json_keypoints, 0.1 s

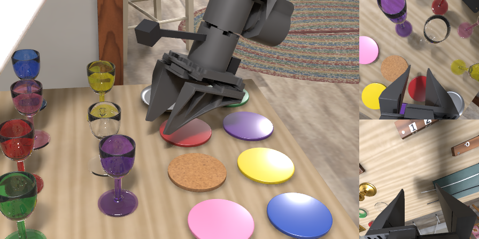R 398 -293 120, -4 5 -100, 7 100 5, 75. L 336 381 55, -32 -24 -92, -53 85 -4, 40. Camera 297 -206 422, 9 84 -53, 100 -8 5
{"right": {"points": [403.2, -298.9, 239.8, 394.8, -339.9, 117.7, 401.8, -245.2, 122.4]}, "left": {"points": [374.8, 409.9, 164.9, 320.1, 406.4, 54.0, 351.8, 355.6, 56.2]}}

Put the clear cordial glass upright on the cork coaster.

{"left": {"points": [365.1, 422.7, 154.6, 304.7, 411.6, 47.2, 340.9, 363.4, 48.8]}}
